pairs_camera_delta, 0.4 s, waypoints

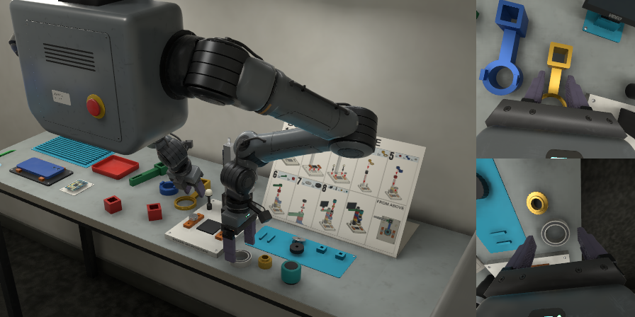R 5 233 1510, 2 90 44, -54 38 -75, 82. L -137 101 1833, 25 56 79, 89 19 -42, 42. Base. Camera 914, -2 -90 -44

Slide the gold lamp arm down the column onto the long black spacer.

R: position x=+0 y=+0 z=+0 | L: position x=+0 y=+4 z=+2 rotation rx=+0.0 ry=+0.0 rz=+0.0 grip=-32 | base forward=+0 left=+0 turn_left=+0.0
